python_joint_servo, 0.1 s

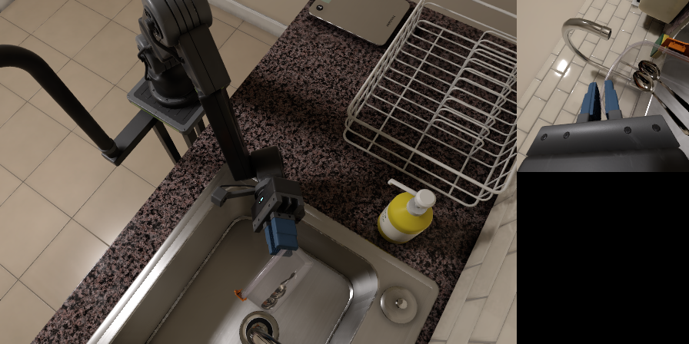R joints 23 32 130 -156 91 54, 445 -222 162, 64 -71 30, -18 -51 -84, 10. Camera 510 -342 788, -25 30 -92, 83 56 -4
arm.servo_j([0.402, 0.558, 2.268, -2.724, 1.589, 0.942])
arm.gripper.move(0.010)

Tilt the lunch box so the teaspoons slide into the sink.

arm.servo_j([0.460, 0.571, 2.293, -2.754, 1.715, 1.093])
arm.gripper.move(0.000)
